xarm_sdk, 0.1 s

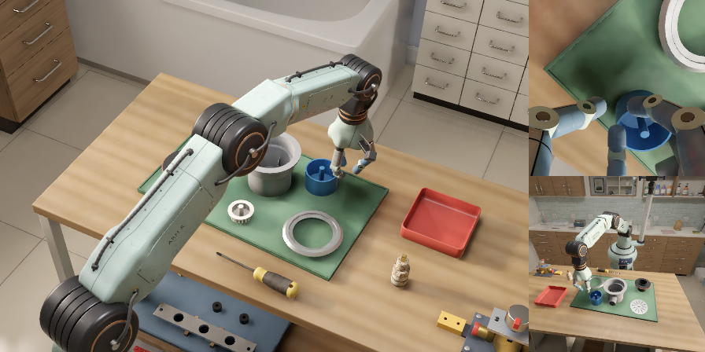R 533 -381 99, 0 0 -100, 0 100 0, 24, tips 0 -20 147, 17 10 147, -17 10 147. Base. Camera -659 -381 1277, 69 11 -71, 15 -99 0
arm.set_servo_cartesian([533.1, -380.7, 99.2, 180.0, 0.0, -180.0])
arm.set_gripper_position(142)
arm.move_thumb(0.0, -19.9, 146.7)
arm.move_index(17.3, 9.9, 146.8)
arm.move_middle(-17.2, 9.9, 146.7)
base.move(0.0, 0.0, 0.0)

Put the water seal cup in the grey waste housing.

arm.set_servo_cartesian([537.0, -371.3, 100.2, 180.0, 0.0, -180.0])
arm.set_gripper_position(144)
arm.move_thumb(0.0, -20.4, 146.5)
arm.move_index(17.6, 10.2, 146.9)
arm.move_middle(-17.6, 9.6, 146.9)
